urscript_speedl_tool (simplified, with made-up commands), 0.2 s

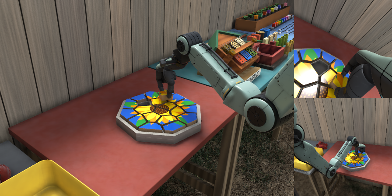R 74 510 1022, 1 100 0, -44 1 90, 23, tips 19 26 149, 20 82 150, 8 54 76, -14 51 68. Base. Camera 606, 0 47 88, 100 0 0

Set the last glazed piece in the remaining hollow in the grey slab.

speedl(in_tool([0.217, 0.077, 0.017, -0.01, -0.01, 0.41]), a=5)
rq_move(238)
set_thumb([0.000, 0.000, 0.000])
set_index([0.000, 0.000, 0.000])
set_middle([0.000, 0.000, 0.000])
set_ring([0.000, 0.000, 0.000])
set_base([0.000, 0.000, 0.00])
